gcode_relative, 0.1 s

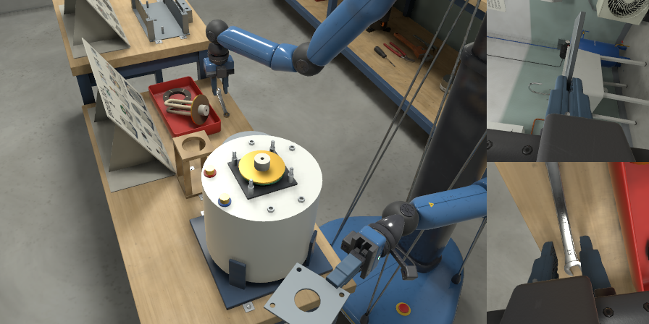R 308 -667 739, -1 0 -100, 96 -29 -1, 28. L 548 209 914, 98 21 0, 0 0 -100, 5. Base. Camera 955 526 1691, -38 -61 -69, -85 52 1

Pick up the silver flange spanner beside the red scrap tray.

T1 G91 G1 X0.2 Y0.8 Z-8.4
T2 G91 G1 X0.0 Y0.0 Z0.0 A0.0 B0.0 C0.0 S0.0
